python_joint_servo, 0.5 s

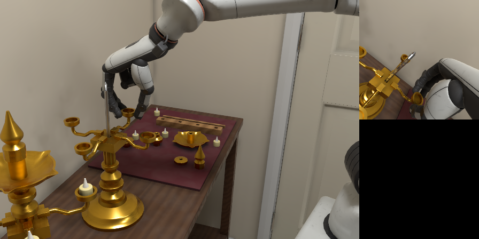R joints -27 -2 101 -31 53 3, 587 230 974, 6 -10 -99, 96 27 3, 25, tips 21 44 176, 34 90 178, 8 90 178, -15 61 80, -31 59 72. Torso joints 306. Base. Camera -2 868 1345, 52 -75 -42, -82 -58 2
arm.servo_j([-0.470, -0.042, 1.754, -0.539, 0.924, 0.056])
arm.gripper.move(0.025)
arm.move_thumb(0.021, 0.044, 0.176)
arm.move_index(0.034, 0.090, 0.178)
arm.move_middle(0.008, 0.090, 0.178)
arm.move_ring(-0.015, 0.061, 0.080)
arm.move_little(-0.031, 0.059, 0.072)
torso.move(0.306)
base.move(0.000, 0.000, 0.000)

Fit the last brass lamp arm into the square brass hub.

arm.servo_j([-0.441, -0.028, 1.745, -0.438, 0.887, -0.079])
arm.gripper.move(0.010)
arm.move_thumb(0.024, 0.072, 0.166)
arm.move_index(0.032, 0.075, 0.173)
arm.move_middle(0.008, 0.077, 0.172)
arm.move_ring(-0.015, 0.061, 0.079)
arm.move_little(-0.030, 0.058, 0.073)
